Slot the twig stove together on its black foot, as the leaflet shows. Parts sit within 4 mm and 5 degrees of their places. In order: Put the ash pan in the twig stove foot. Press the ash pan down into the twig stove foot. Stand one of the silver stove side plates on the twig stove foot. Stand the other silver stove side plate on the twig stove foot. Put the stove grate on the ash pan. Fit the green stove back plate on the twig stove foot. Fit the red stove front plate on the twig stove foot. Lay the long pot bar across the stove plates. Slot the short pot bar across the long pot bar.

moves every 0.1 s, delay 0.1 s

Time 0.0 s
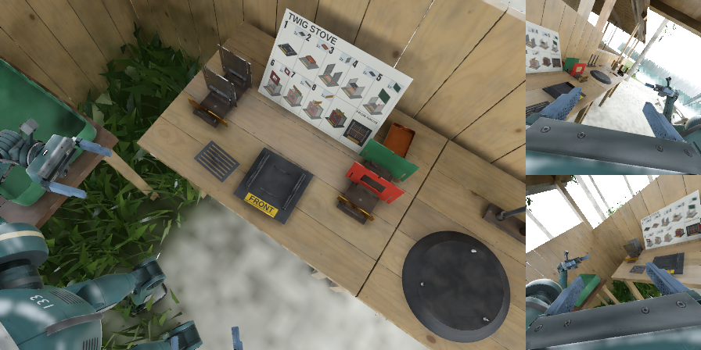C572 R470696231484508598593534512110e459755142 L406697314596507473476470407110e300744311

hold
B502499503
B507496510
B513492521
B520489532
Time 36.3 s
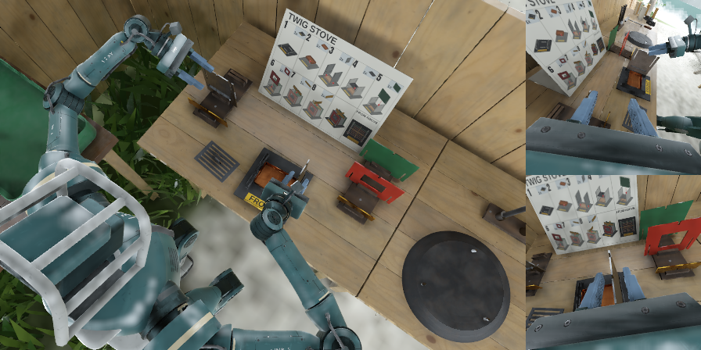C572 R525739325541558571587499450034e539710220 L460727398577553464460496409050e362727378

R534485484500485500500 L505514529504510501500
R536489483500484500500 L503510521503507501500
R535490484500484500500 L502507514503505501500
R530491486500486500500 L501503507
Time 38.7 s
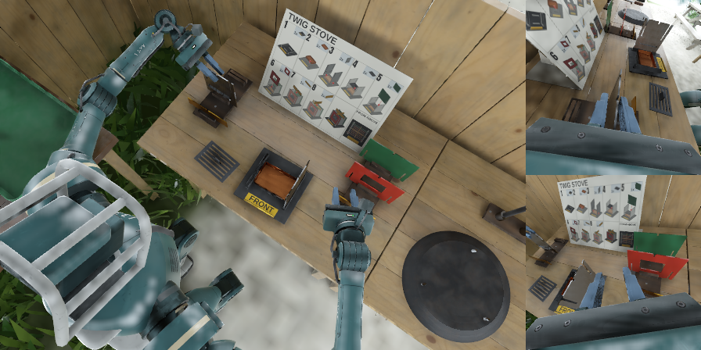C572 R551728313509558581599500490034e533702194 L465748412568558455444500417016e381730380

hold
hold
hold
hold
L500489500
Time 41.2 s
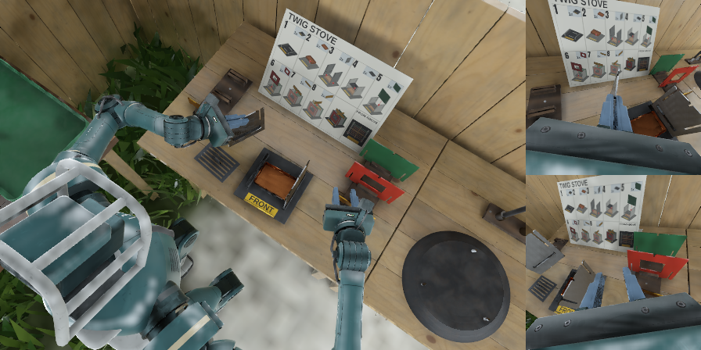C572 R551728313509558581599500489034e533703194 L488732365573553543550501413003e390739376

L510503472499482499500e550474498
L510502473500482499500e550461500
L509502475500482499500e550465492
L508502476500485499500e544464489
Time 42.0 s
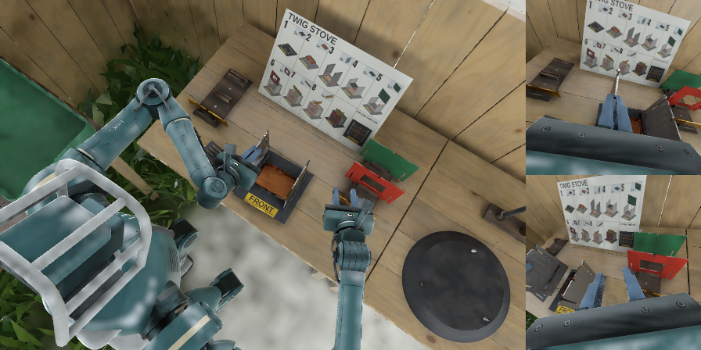C572 R551728313509558581599500489034e533702194 L495735344547552571584499445003e430708369

L500499497e505492495
Le502498498
L500499500501500499500
hold
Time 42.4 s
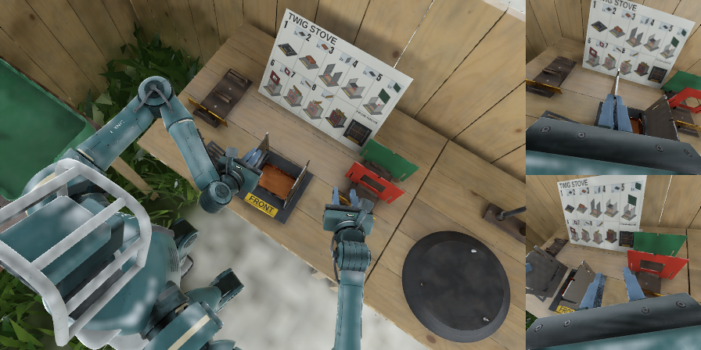C572 R551728313509558581599500490034e533702194 L495736343545552573585499448003e433702367

hold
L500499499500500500500
R500500500
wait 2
L499505500e500495500
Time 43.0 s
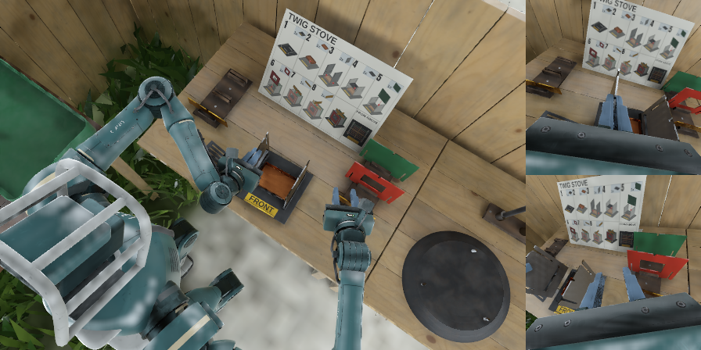C572 R551728313509558581599500489034e533702194 L496736343545552573586499448003e433703367

L499511501e500491500
L499513501501501500500e499493501
L499513500e501495499
L499512500500500501500e502497498
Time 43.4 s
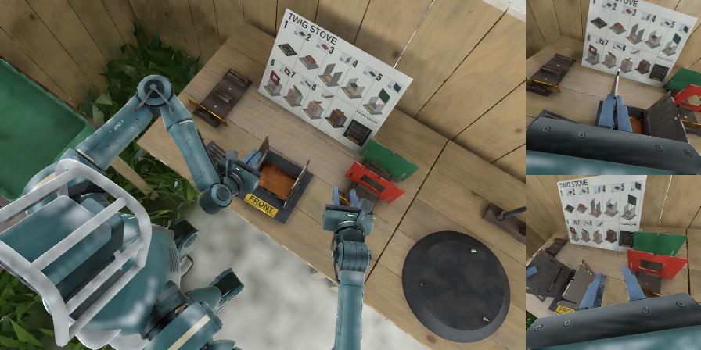C572 R551728313509558581599500490034e533703194 L495741344545552573585500447003e433700367

L500509499e503497497
L500508499e502497498
L500505500e501495499
L498502498e502493498
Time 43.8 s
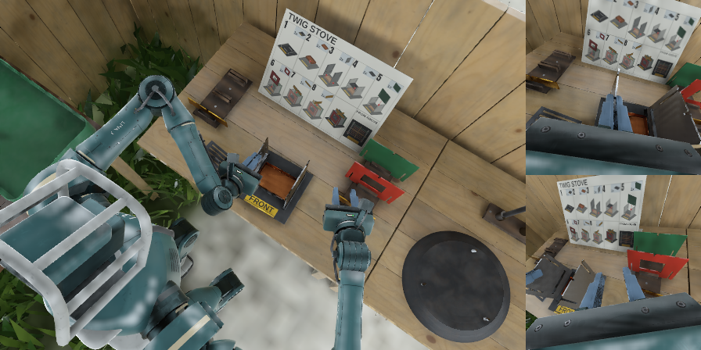C572 R551728313509558581599500489034e533703194 L495745344545552572585500447003e434699366

L497501496e503492497
L499501498499500500500e502492497
L501502502497500502500e497492502
L503503504496500502500e496493503
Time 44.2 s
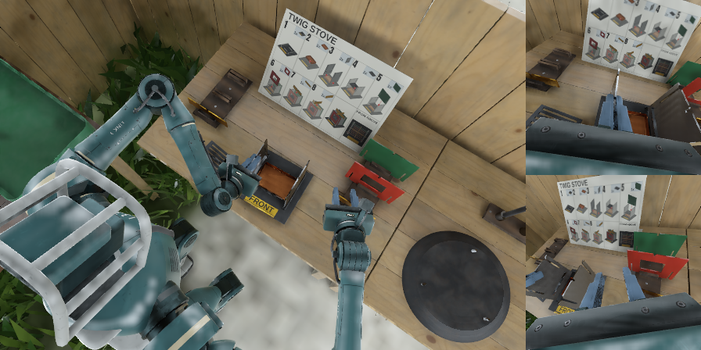C572 R551728313509558581599500490034e533702194 L495746343545553572585500447003e435696365

L503503504496500502500e496494503
L502502503e498495501
hold
hold
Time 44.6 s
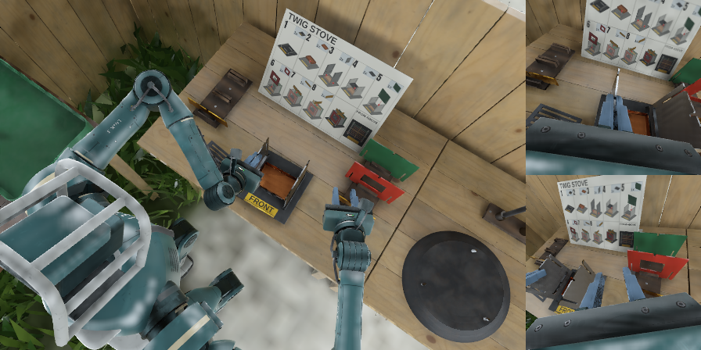C572 R551728313509558581599500490034e533702194 L496748345543558569585500447003e433693366

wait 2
R491499504498498499500 L500500500500500500531e501496498
R481497509496496498500 Le501494498
R470496515494493497500
R461495520492490497500 L499498500
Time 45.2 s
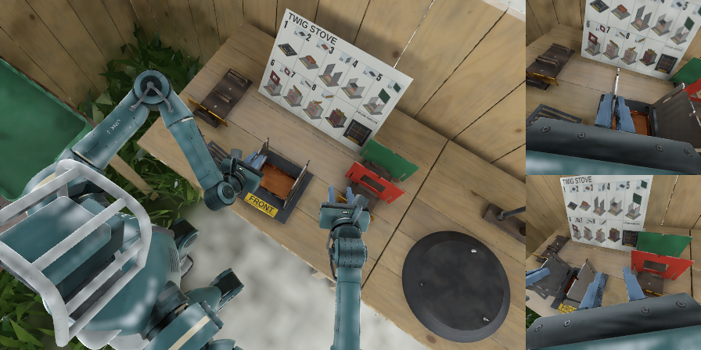C572 R547727315507560580600498493034e534702196 L496748345543558569585500447014e433692366

R455495522490489497500 L498490499
R452495523490489496500 L497480498
R453496523490489496500e506484540 L494469501500503500500
R453497523490489497500e503482544 L491461506500507500500
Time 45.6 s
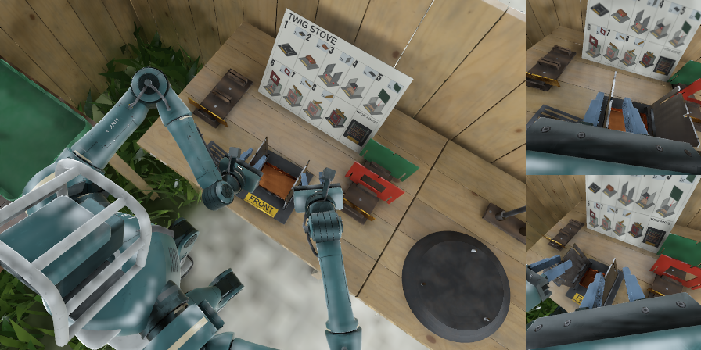C572 R528725323499570571599492509034e538698210 L495743344543558569585500448034e433689366

R453499522490489497500e500484545 L485465515500512500500
R452501522490489496500e496484549 L480473523500516500500
R452504523490488496500 L476483529500517500500
R453507522490488496500 L473491531500517500500e423502525
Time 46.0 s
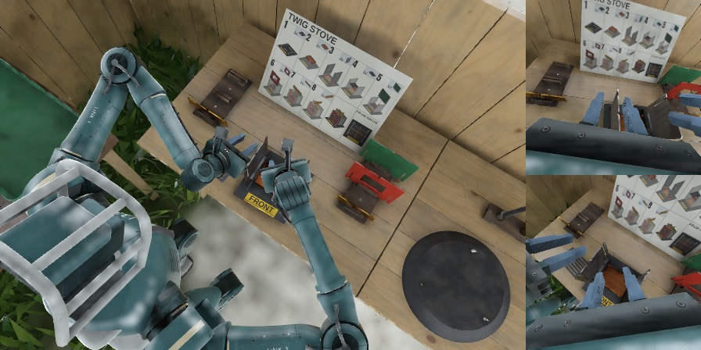C572 R507725333492580559596490527034e537690231 L489728350554558561575499434034e415681375

R456514521489488496500 L472496533500517501500e417509518
R458521519489488496500 L471498534500516501500e414517510
R461529517489488496500 L470500535500517500500e412523499
R466535515490488496500 L469501534500517500500e416526489
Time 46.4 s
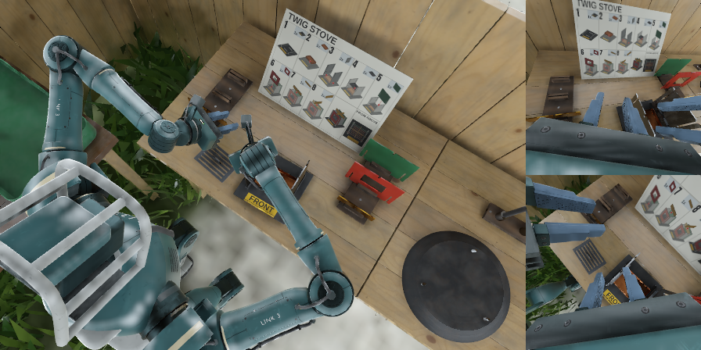C572 R487731342488590543588490546034e531686253 L476725364568558545555499417034e379685383

R470539514490488497500 L469501534500517501500e426526481
R473542512490489497500 L470500534500517501500e438525477
R474542511491489496500 L471500533500517500500
R475540511492489496500 L472500531501516500500
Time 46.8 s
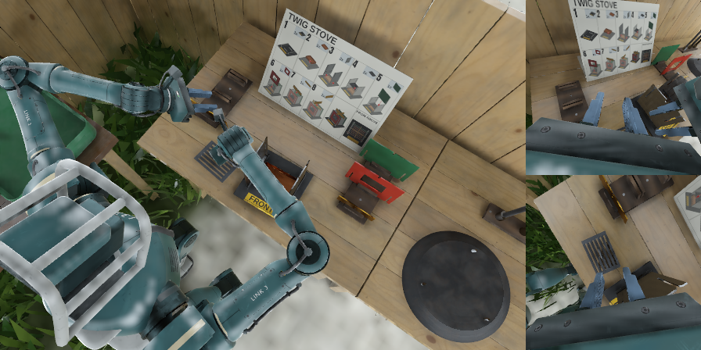C572 R473748348487596525577494563034e521692271 L462725378578558525532499405034e346696375

R478535510492491497500 L475499526501514499500
R482528508493493498500 L480499520500512499500
R487520505496495498500 L486500514500509501500
R492514503498497499500 L491501509501506501500
